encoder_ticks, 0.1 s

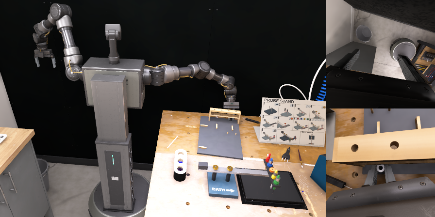R joints 85 49 128 49 44 52 152, 217 -807 29, -57 -4 -82, -6 100 0, 19. L joints 159 10 118 116 19 44 132, 308 576 344, 0 0 -100, 0 -100 0, 110. Torso joints 780. Base. Camera -1453 -382 1083, 86 4 -51, 6 -100 2
3019,2601,3507,2606,2549,2639,3782,19,3861,2165,3389,3364,2263,2548,3544,110,780,0,0,2048

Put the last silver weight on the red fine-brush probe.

3038,2595,3495,2612,2551,2647,3782,17,3861,2166,3388,3363,2263,2548,3544,110,781,0,0,2048
